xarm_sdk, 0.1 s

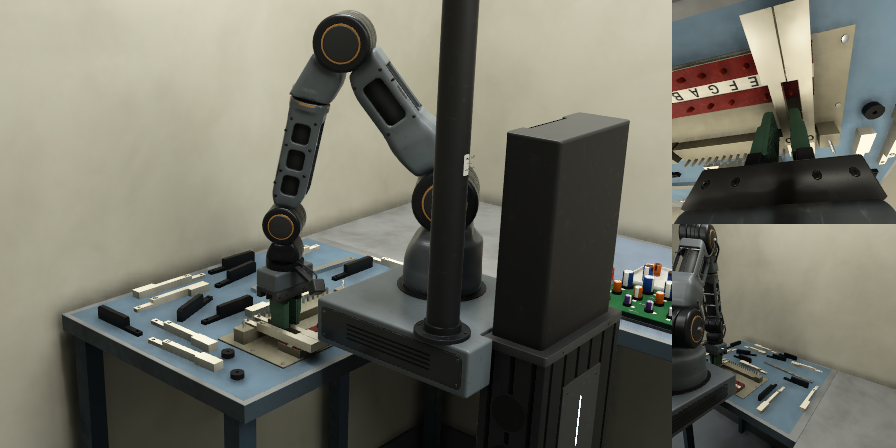R 302 150 49, 0 -1 -100, 2 100 -1, 17. Base. Camera -815 1280 735, 63 -72 -30, -75 -67 2
arm.set_servo_cartesian([301.9, 149.6, 49.1, -179.5, -0.3, 179.0])
arm.set_gripper_position(150)
base.move(0.0, 0.0, 0.0)

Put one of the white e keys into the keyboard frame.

arm.set_servo_cartesian([312.1, 143.2, 73.0, -179.7, -0.1, 172.4])
